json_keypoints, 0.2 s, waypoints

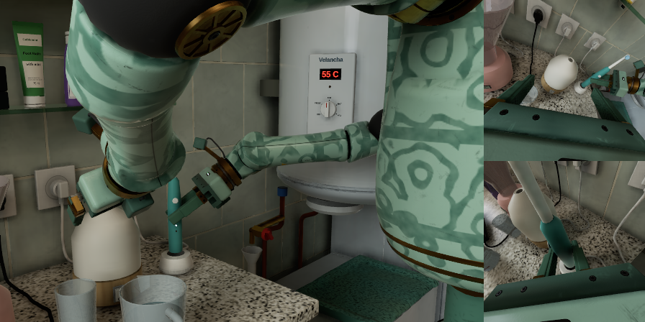R 544 150 119, 41 70 -58, 86 -51 0, 28. L 415 357 218, 82 -30 -49, -18 -95 27, 110. Camera -164 693 398, 68 -71 -19, -72 -69 0
{"right": {"points": [493.9, 65.5, 188.9, 523.1, 161.9, 119.3, 564.3, 137.5, 119.3]}, "left": {"points": [316.6, 392.0, 276.8, 403.1, 295.0, 235.1, 426.6, 418.1, 200.4]}}

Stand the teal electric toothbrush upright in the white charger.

{"right": {"points": [494.1, 65.4, 176.9, 535.3, 154.7, 107.3, 552.6, 144.5, 107.3]}, "left": {"points": [316.7, 391.5, 277.0, 403.2, 294.6, 235.2, 426.7, 417.6, 200.6]}}
